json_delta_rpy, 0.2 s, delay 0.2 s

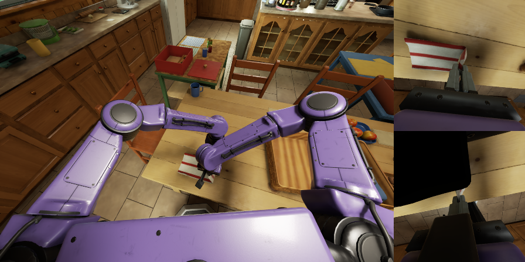R 315 -80 151, 5 -11 -99, -35 -93 8, 4. L 412 -117 150, -12 -5 -99, -34 -94 8, 10. Base. Camera 122 -5 784, 57 -4 -82, -6 -100 0

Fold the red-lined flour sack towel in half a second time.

{"right": {"position": {"x": 5.1, "y": 12.0, "z": -5.6}, "rotation": {"roll": -1.7, "pitch": 0.6, "yaw": 0.0}, "grip": 0.02}, "left": {"position": {"x": 4.9, "y": 12.2, "z": -5.5}, "rotation": {"roll": -2.0, "pitch": 0.6, "yaw": 0.5}, "grip": 0.06}}
